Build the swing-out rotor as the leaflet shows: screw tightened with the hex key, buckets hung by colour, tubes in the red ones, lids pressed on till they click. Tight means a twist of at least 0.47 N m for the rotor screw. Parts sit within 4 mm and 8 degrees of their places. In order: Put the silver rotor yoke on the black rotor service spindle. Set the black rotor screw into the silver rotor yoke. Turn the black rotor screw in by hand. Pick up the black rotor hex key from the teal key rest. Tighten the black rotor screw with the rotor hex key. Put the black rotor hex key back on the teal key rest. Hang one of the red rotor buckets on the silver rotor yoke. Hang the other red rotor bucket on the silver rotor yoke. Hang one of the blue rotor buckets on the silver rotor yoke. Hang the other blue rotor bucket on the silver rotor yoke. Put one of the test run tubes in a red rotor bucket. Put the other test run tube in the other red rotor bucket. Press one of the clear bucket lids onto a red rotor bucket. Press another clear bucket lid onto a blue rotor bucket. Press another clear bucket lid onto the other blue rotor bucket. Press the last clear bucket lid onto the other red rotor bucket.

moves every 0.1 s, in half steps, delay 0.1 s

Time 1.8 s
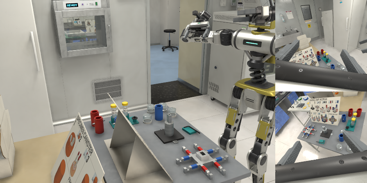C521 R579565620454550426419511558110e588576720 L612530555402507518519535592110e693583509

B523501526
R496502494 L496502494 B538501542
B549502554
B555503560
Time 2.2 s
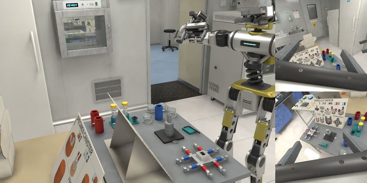C521 R569565598463550421413511548110e566576698 L610530538400507506509535593110e695583501

R500498498 L502500498 B556503562
B551503558
B543502549
L502500504 B531501535
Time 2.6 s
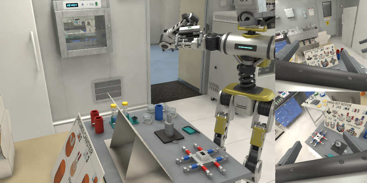C521 R560566563478550416406512532110e539576661 L611530510401507489492535593110e701583490

R502498506 B517501519
B506501502
L502496506 B507500486
B516499471
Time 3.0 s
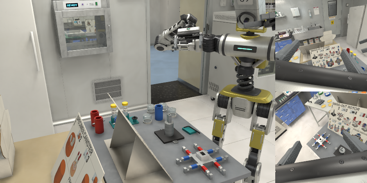C521 R558565558479550416405511530110e535576655 L610530506401507487491535593110e700583486

R494502498 B527499458
R494504498 L492504496 B536498447
B542498438
B545497432
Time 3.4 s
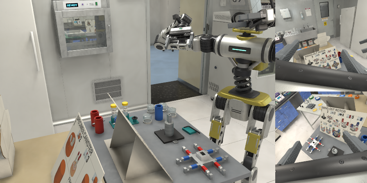C521 R541565563466550420411511545110e535576663 L584530504400507503505535593110e670583470

L496500500 B546497430
B545497430
R500500502 B543497433
B538498440
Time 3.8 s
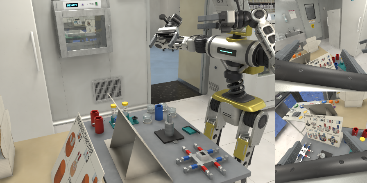C521 R521565575450550429423511563110e536576674 L549530507403507524525535590110e627583456

B532499450
B524499462
R502498498 L506498500 B516499475
B507500489
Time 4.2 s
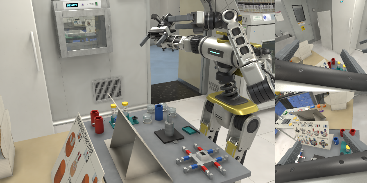C521 R510565583442550436431512572110e538576679 L531530513407507536536535586110e601583453

L504498498
R504498498
hold
L498502500
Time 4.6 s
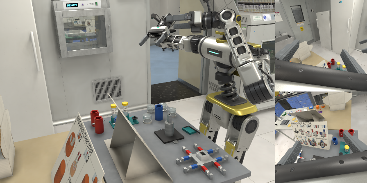C521 R510565583441550436432511572110e538576679 L531530513407507536536535586110e601583452

hold
hold
hold
R498498500498500500500
R494494496494502500500
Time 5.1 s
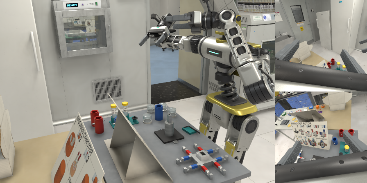C521 R510565583441550436431512572110e538576679 L531530513407507536536535586110e601583452

R488488491490504500500
R481482487484506499500
R475476485476508499500e498500496
R471468483470510499500e498500498
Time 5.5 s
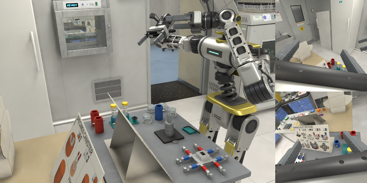C521 R507562581439544434434519573110e537577678 L531530513407507536536535586110e601583452

R467460480466510498500e494500494
R461456478462510498500e490506492
R459452476456508498500e491508490
R459448476454506500500e491506490
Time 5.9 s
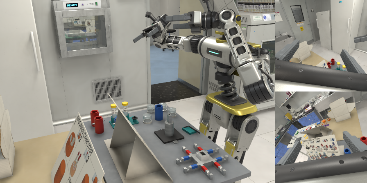C521 R499553576434525429440540570110e534578676 L531530513407507536536535586110e601583452

R459446476452504500500e490506492
R463444474450500500500e489506489
R467448474450496502500e489508487
R475452473452490502500e487510483
